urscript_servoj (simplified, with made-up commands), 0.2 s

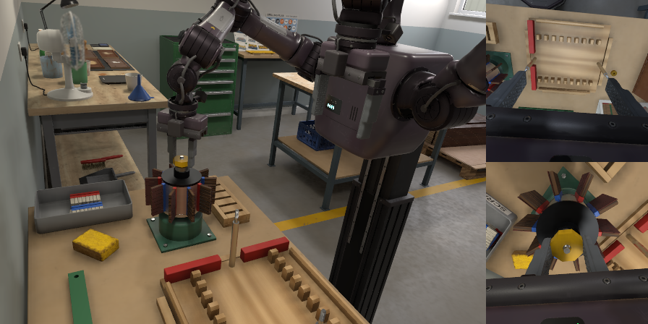R joints 118 18 -119 84 -73 28 109, 541 -95 214, 0 0 -100, -71 71 0, 40. L joints -3 146 35 115 -78 60 142, 375 240 423, 0 0 -100, 0 100 0, 110. Torso joints 778. Base. Camera 812 688 609, -45 -79 -43, -89 46 9
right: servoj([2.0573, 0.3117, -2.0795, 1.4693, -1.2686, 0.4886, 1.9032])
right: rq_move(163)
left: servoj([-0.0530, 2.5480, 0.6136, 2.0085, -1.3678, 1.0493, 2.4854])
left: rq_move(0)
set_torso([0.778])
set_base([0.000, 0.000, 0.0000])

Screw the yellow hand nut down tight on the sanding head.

right: servoj([2.0568, 0.3155, -2.0760, 1.4670, -1.2765, 0.4881, 1.9293])
right: rq_move(117)
left: servoj([-0.0532, 2.5481, 0.6152, 2.0096, -1.3673, 1.0492, 2.4875])
set_base([0.000, 0.000, -0.0001])
